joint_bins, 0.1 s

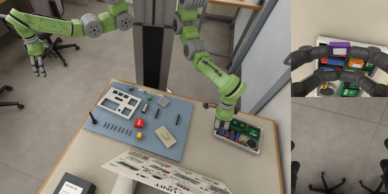R joints 52 -17 96 38 111 158 53, 335 -521 946, 0 0 -100, 99 11 0, 126, tips 18 -74 147, 18 74 147, -18 74 147, -18 -74 147. L joints 24 -14 79 43 37 -127 10, 481 413 858, 3 17 -99, -99 15 -1, 22, tips 19 19 131, 18 -19 131, -18 -6 130, -18 6 129. Torso joints 665. Base. Camera 922 140 1579, -59 -12 -80, -19 98 0

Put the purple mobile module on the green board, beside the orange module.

128 128 128 128 128 128 128 255 128 128 128 128 128 128 128 128 128 128 128 128 135 125 125 134 127 132 110 15 128 128 128 128 128 128 128 128 128 128 128 128 128 128 128 128
